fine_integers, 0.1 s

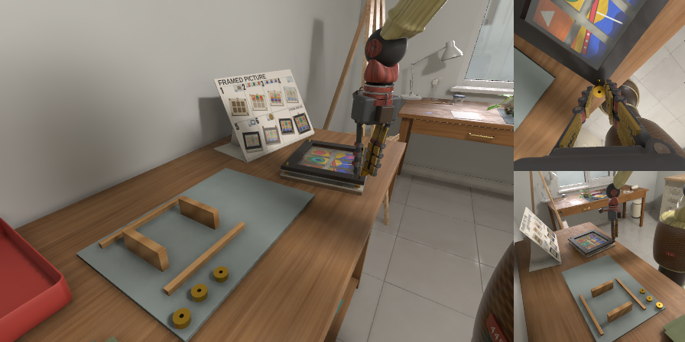R 386 -326 924, 0 1 -100, -90 -44 0, 23. Base. Camera 490 336 1218, 24 -86 -44, -97 -26 -1
38602,-32643,92409,-26594,16599,100,2341,0,0,0

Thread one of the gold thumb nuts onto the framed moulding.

38680,-32685,92244,-26624,16614,27,1874,7,-3,-1
